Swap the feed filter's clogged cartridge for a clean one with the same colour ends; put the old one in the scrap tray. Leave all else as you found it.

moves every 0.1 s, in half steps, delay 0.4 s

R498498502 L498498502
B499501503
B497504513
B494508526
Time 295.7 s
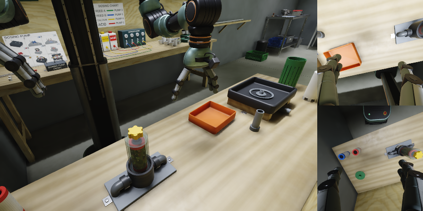C531 R431533312500600500594500535126t500425646i512574647m488574647e398501380 L532565372500600500406500466126t500575645i512426647m488426647e502519445

B492513538
B489517550
B486520560
B484522569
B482524576
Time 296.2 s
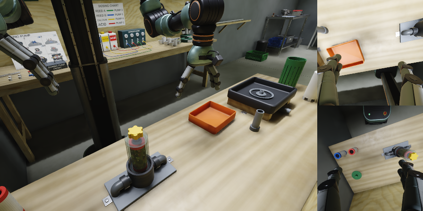C531 R439533315500600500592500539126t500425646i512574647m488574647e402501381 L537565380500600500408500461126t500575645i512426647m488426647e503519450

B481524579
B481525581
B481525581
B482524577
B483522572
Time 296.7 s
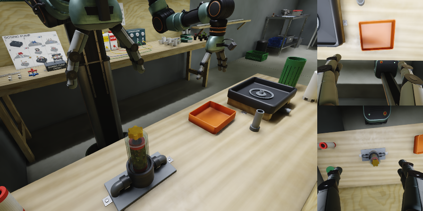C531 R486533342500600500579500562126t500425646i512574647m488574647e433501396 L563566430500600500421500438126t500575645i512426647m488426647e512520490

B485520565
B487518558
B490514545
B493511533
B496506519
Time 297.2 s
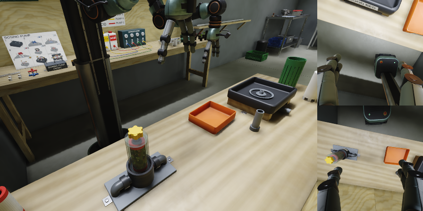C531 R520533376499600500561500579126t500425646i512574647m488574647e454501413 L574566481499600500439499421126t500575645i512426647m488426647e510519523

hold
hold
hold
hold
hold
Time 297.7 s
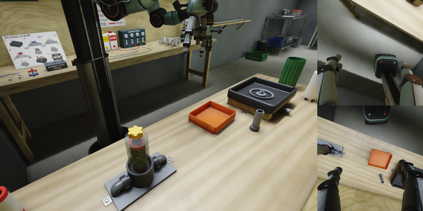C531 R534533397500600500550501586126t500425646i512574647m488574647e466501428 L574566508500600499449499414126t500575645i512426647m488426647e504519544

R488502488500514500500t500501500i500499500m500499500 L498498504
R479508467500530500500t500510500i500490500m500490500
R470518435500552500500t500512500i500488500m500488500
R468524415500570500500t500511500i500489500m500489500
R468528399500588500500t500508499i500490499m500490499
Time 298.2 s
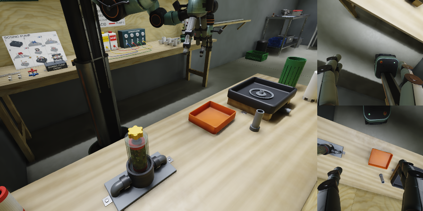C531 R534533396500600500553500585126t500425646i512574647m488574647e465501427 L574565507500600500449500414126t500575645i512426647m488426647e504519544

R471526397500596498500t500506500i500489500m500489500
R470524403500600498500t500506500i500489500m500489500
R466524411500600500500t500506500i500488500m500488500
R458522419498600500500t500507500i500489500m500489500
R450522425498600500500t500508500i500489500m500489500
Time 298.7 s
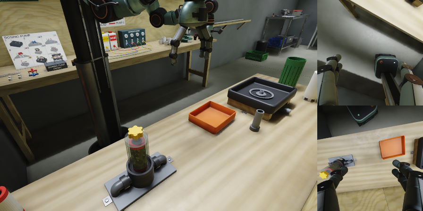C531 R527539377499600500590501543101t500440646i512558647m488558647e461502416 L574565507500600500449500414126t500575645i512426647m488426647e504519544

R436524434500600500500t500508500i500488500m500488500
R424526436500602500500t500509500i500495500m500495500
R414526438500602500500t500509500i500495500m500495500
R415526440498598500500t500509500i500497500m500497500
R417526440498592500500t500505500i500499500m500499500
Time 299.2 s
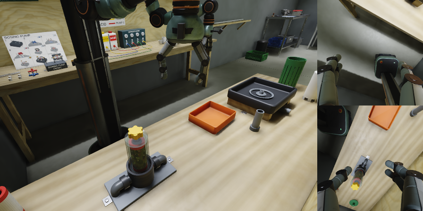C531 R516546353499600500586501450072t500451646i512540647m488540647e452500399 L574565507500600500449500414126t500575645i512426647m488426647e504519544

R429522444500578500500t500509499i500491499m500491499
R449516455500558500500t500503500i500499500m500499500
R467512469500536500500t500509499i500493499m500493499
R484506484500518500500t500501500i500503500m500503500
Rt500499500
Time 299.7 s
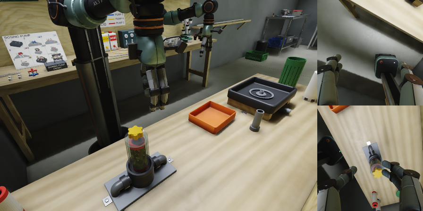C531 R496553337500600500521500402055t500462646i512534647m488534647e436503390 L574565507500600500449500414126t500575645i512426647m488426647e504519544

Rt500497500
hold
hold
hold
hold
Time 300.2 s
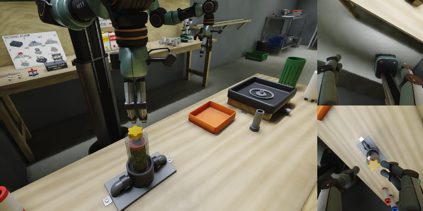C531 R491555332500600501504501400050t500466645i512533646m488533646e434502387 L574565507500600500449500414126t500575645i512426647m488426647e504519544

hold
R498496504
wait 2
R496496502
hold
R496498500500504500500
R496504500498520500500
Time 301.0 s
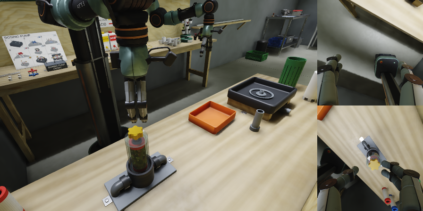C531 R491555333500600501504501400052t500465645i512534646m488534646e434502387 L574565507500600500449500414126t500575645i512426647m488426647e504519544

R494510498498544500500
R490520496500572500500
R486524492500594498500
R486528490498604498500
R486530490500610500500
R490532494500608500500
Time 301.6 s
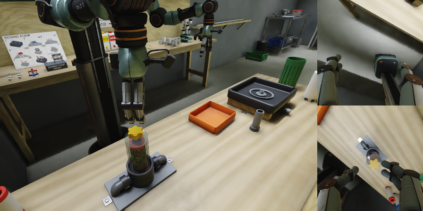C531 R491556332499600500489500401052t500465645i512534646m488534646e433503387 L574565507500600500449500414126t500575645i512426647m488426647e504519544

R494534496500604500500
R496530500498580500500
R498518502498556500500
R498508504500530500500
hold
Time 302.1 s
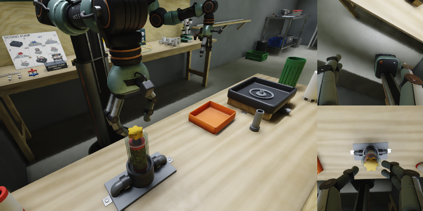C531 R488565330500600500411500454052t500465645i512534646m488534646e432503387 L574565507500600500449500414126t500575645i512426647m488426647e504519544

hold
hold
hold
R498498500t500505500i500495500m500495500
R498500500498502500500
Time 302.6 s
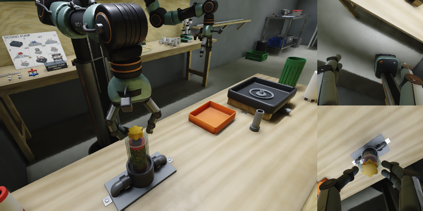C531 R488569330500600500401500488052t500465645i512534646m488534646e433503387 L574565507500600500449500414126t500575645i512426647m488426647e504519544

hold
Rt500505500i500495500m500495500
Rt500505500i500495500m500495500
Rt500505500i500495500m500495500
Rt500505500i500495500m500495500
Rt500505500i500495500m500495500
